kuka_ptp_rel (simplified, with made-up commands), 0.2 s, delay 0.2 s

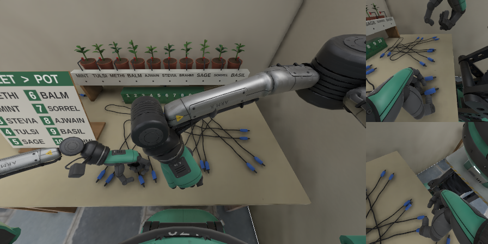R joints 101 15 -95 124 -79 100 90, 279 -19 140, 51 -6 -86, -79 -43 -44, 14, tips 17 26 106, 17 68 108, 6 43 74, -10 40 66, -21 39 59. L joints 38 84 -65 128 -68 40 151, 270 157 19, -42 -27 -87, -55 84 0, 14, tips 18 -26 106, 17 -68 108, 6 -44 74, -10 -40 66, -22 -40 60. Torso joints 243. Base. Head 0 43. Camera 136 0 490, 64 0 -77, 0 -100 0

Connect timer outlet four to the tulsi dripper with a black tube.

R: PTP_REL {A1 0.02, A2 0.02, A3 0.01, A4 0.10, A5 0.01, A6 -0.01, A7 0.08}
R: GRIP(14.6)
L: PTP_REL {A1 -0.55, A2 -0.22, A3 -0.38, A4 -0.53, A5 -0.01, A6 -0.50, A7 -0.89}
L: GRIP(14.0)
